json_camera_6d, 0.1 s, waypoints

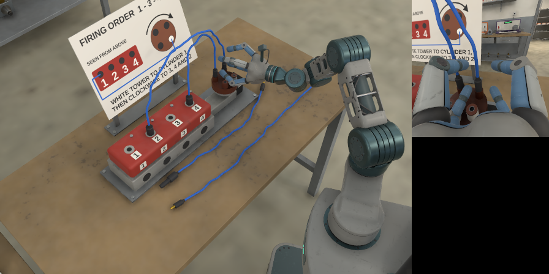R 77 -271 1552, -87 -31 38, 39 3 92, 70, tips 0 -45 157, 43 0 157, 0 43 157, -41 0 157. Base. Camera 1214, -2 -62 -78
{"arm": {"position": [0.077, -0.271, 1.552], "rotation": [0.298, -0.950, -0.091, 0.386, 0.033, 0.922], "gripper": 0.070, "thumb": [0.000, -0.045, 0.157], "index": [0.043, 0.000, 0.157], "middle": [0.000, 0.043, 0.157], "ring": [-0.041, 0.000, 0.157]}, "base": [0.000, 0.000, 0.000]}

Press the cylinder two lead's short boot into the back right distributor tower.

{"arm": {"position": [0.089, -0.273, 1.532], "rotation": [0.308, -0.946, -0.096, 0.382, 0.031, 0.924], "gripper": 0.068, "thumb": [0.000, -0.043, 0.157], "index": [0.044, 0.000, 0.157], "middle": [0.000, 0.043, 0.158], "ring": [-0.053, 0.000, 0.157]}, "base": [0.000, 0.000, 0.001]}
